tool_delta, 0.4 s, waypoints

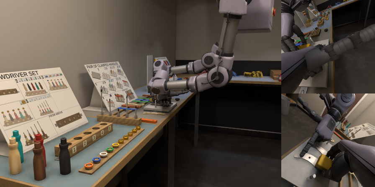R 98 299 1465, -1 100 0, -37 -1 -93, 33, tips 13 21 124, 22 69 125, 5 70 125, -12 43 56, -28 40 51. L 171 339 1345, 26 96 -8, 1 -9 -100, 77, tips 122 -1 32, 31 -147 92, 5 -41 64, -11 -38 59, -27 -36 55. Base. Camera 1196, 0 18 98, 100 0 0

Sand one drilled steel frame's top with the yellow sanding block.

R502499507501501500485t506540485i498480494m500481493r500500500l500500500 L500504507494499499485t500500500i499511512m500500500r500501500l500501501 B500500500
